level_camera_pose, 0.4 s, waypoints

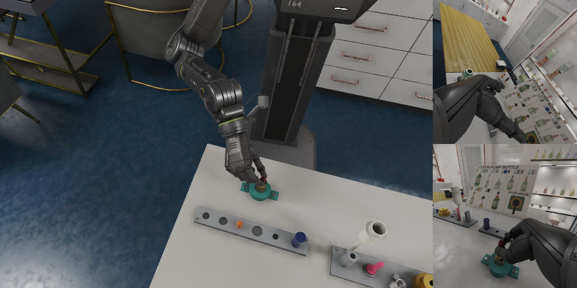R 100 579 319, 57 78 -27, -26 -14 -96, 0, tips 18 33 103, 15 52 105, 5 37 57, -9 35 50, -18 34 45. L 395 232 281, -67 32 -67, -74 -35 58, 81, tips 13 10 103, 18 -89 104, 3 -89 105, -11 -90 102, -24 -88 86. Base. Camera 640, 0 81 58, 100 0 0
R525645330557578473474486404000t500500500i500500500m500500500r500500500l500500500 L599558320433532433426465558081t500500500i500500500m500500500r500500500l500500500 B500500500

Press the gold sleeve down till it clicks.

R526646330556579475473489404000t495504499i499492498m500500501r500500501l500499502 L599558319433532433426465557081
